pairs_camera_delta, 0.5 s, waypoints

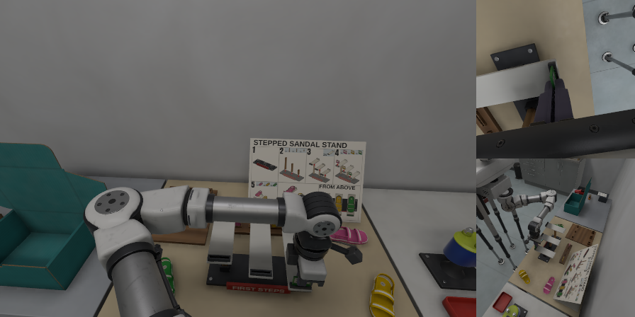R 153 290 545, 1 84 55, -7 55 -83, 2. Base. Camera 672, 0 -83 -56

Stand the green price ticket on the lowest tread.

position x=+0 y=+3 z=-1 grip=+28
